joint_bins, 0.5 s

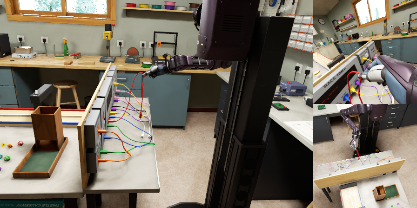R joints -46 29 4 141 -32 -54 134, 315 -290 295, 80 21 -56, 25 -97 -1, 0, tips 23 41 104, 15 39 104, 5 37 57, -8 34 51, -18 34 46. Torso joints 880. Base. Camera 357 869 611, -9 -92 -38, -100 7 6

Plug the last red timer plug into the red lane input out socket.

128 128 128 128 128 128 128 0 128 128 128 128 128 128 128 128 128 128 128 128 128 128 128 128 128 128 128
